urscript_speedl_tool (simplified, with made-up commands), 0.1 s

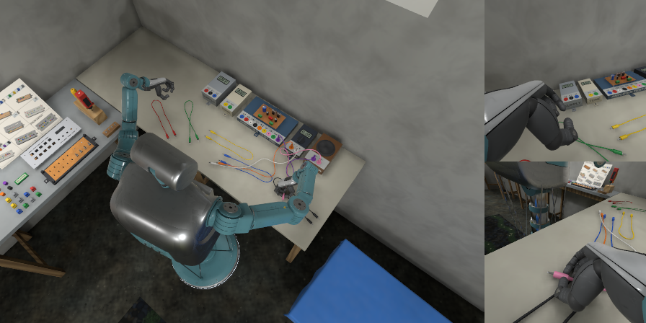R 162 1528 538, -4 87 -50, -92 16 35, 1, tips 18 35 106, 19 57 107, 6 44 71. L -410 1262 1002, 44 87 -23, -47 0 -88, 9, tips 17 -30 106, 18 -64 108, 6 -43 74. Base. Camera 1527, -3 90 44, 100 3 0

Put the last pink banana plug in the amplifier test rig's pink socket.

right: speedl(in_tool([0.018, -0.005, -0.030, 0.00, 0.00, 0.00]), a=5)
right: rq_move(255)
right: set_thumb([0.000, 0.000, 0.000])
right: set_index([0.000, 0.000, 0.000])
right: set_middle([0.000, 0.000, 0.000])
left: speedl(in_tool([0.000, 0.000, 0.000, 0.00, 0.00, 0.00]), a=5)
left: rq_move(230)
left: set_thumb([0.000, 0.000, 0.000])
left: set_index([0.000, 0.000, 0.000])
left: set_middle([0.000, 0.000, 0.000])
set_base([0.000, 0.000, 0.00])
